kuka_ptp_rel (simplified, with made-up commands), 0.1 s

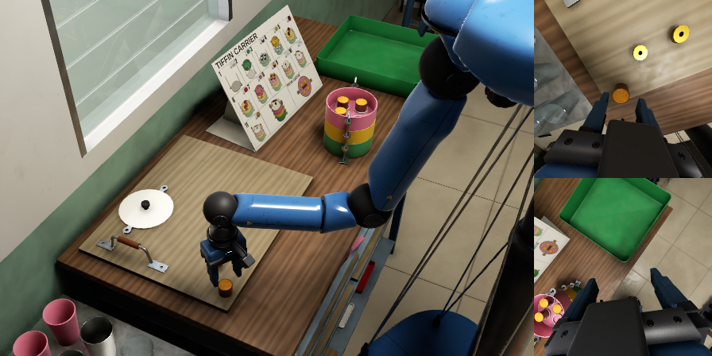R joints 20 18 115 0 -108 0, 548 -386 1149, 40 -15 -91, -34 -94 0, 94. L joints 54 11 86 0 -98 -63, 328 561 928, 0 -1 -100, -16 -99 1, 50. Torso joints 831. Base. Camera -475 1077 2122, 57 -46 -68, -62 -78 0

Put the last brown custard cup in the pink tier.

R: PTP_REL {A1 -0.06, A2 -0.01, A3 0.05, A4 -0.05, A5 -0.03, A6 0.03}
L: PTP_REL {A1 0.18, A2 0.18, A3 -0.41, A4 0.01, A5 0.21, A6 -0.18}
